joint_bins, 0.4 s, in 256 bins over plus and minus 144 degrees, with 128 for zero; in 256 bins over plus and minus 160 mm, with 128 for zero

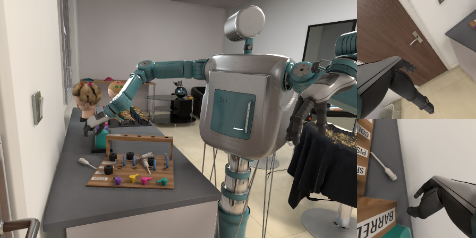R joints 89 67 -114 97 26 -61 55, 507 -515 117, -4 -58 -81, 100 -9 1, 18, tips 15 24 124, 15 70 125, 7 44 75. L joints 39 68 -4 117 76 -91 14, 438 381 339, 0 0 -100, -97 26 0, 96, tips 15 12 123, 21 -106 124, 4 -106 125. Torso joints 366. Base. Camera 998 512 476, -71 -67 -24, -69 72 6

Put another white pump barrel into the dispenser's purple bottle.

128 124 126 116 141 148 121 48 128 128 128 128 128 128 128 128 128 128 128 128 128 128 128 128 255 128 128 128 128 128 128 128 128 128 128 128 128 128
